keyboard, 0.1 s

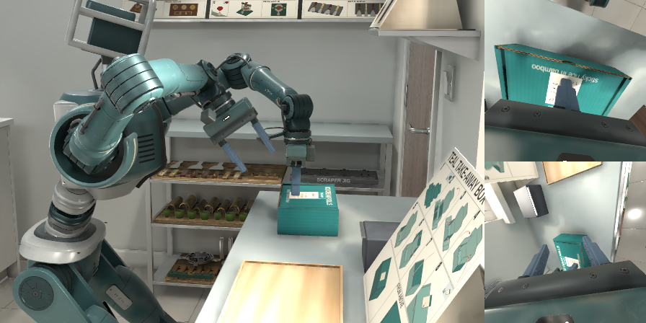R 31 277 1339, 58 81 -7, -81 58 7, 66. L 135 399 1518, 0 100 -1, 10 1 99, 0. Base. Camera 476, 0 21 98, 100 0 0

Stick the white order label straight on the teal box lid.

-
